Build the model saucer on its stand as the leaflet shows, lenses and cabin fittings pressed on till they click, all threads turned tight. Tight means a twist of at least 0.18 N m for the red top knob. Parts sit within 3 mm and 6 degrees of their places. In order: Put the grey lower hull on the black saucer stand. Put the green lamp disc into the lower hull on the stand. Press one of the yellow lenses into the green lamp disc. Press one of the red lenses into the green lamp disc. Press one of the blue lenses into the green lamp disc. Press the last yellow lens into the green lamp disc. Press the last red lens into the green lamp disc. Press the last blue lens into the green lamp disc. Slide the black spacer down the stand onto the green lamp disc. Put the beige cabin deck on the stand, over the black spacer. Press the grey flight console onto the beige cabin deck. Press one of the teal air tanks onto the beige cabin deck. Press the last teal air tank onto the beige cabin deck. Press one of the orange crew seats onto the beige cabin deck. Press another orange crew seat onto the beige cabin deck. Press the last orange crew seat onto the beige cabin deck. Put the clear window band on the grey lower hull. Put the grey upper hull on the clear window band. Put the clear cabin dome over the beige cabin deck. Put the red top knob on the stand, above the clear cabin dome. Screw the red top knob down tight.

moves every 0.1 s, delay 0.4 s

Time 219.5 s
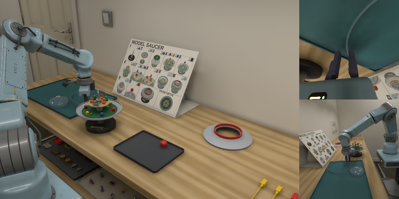C525 R429639534500600499487500599020e387550475

hold
hold
hold
hold
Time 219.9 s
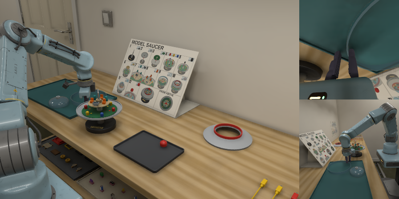C525 R430640533500600499487501599020e387551476

hold
hold
hold
R500494500
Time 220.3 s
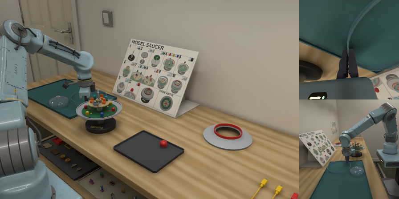C525 R430640533500600499487501599003e387551476

R500487499
R500482498
R501480495
R504475488
R508468480
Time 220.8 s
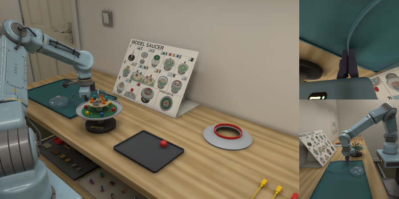C525 R430640533500600499487501599002e387550475

R511464473e503472475
R514462466e503469470
R514463462
R516465460
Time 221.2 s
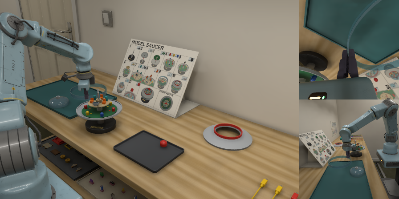C525 R430630531500600499487501599002e388544471

R516468458
R517471456
R517475455
R518478453e513477459
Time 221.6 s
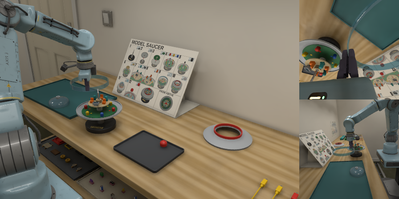C525 R436615517500600500487500599002e390531458

R519485451500501500500e515479459
R519495450e518482460
R518510453e517487470
R516525459e513494485
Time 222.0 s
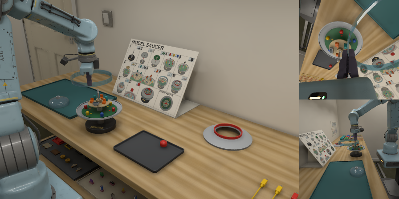C525 R444600496500600500487500599002e395518441

R511536472e507501507
R507541482e503507522
R503535491
R502524496
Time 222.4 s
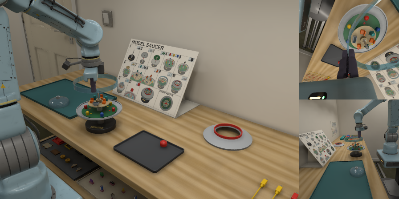C525 R452601475500600500488500599002e402510425

R501513498
R500507499
hold
hold
